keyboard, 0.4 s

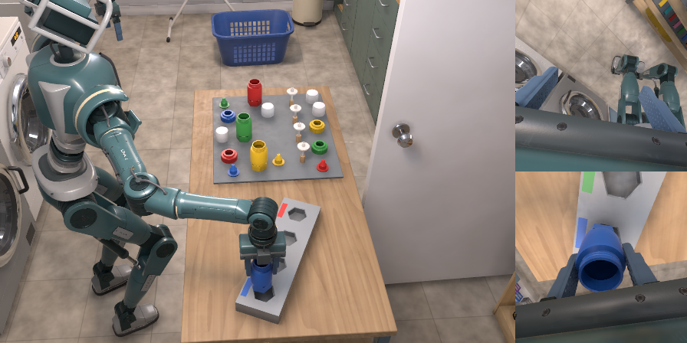R 8 1091 809, -2 100 -1, 100 2 9, 56. L -543 940 1798, 1 100 0, 55 0 -84, 110. Base. Camera 2017, 0 68 73, 100 0 0

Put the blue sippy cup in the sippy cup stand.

R> a1 f4 s9 e3 x6
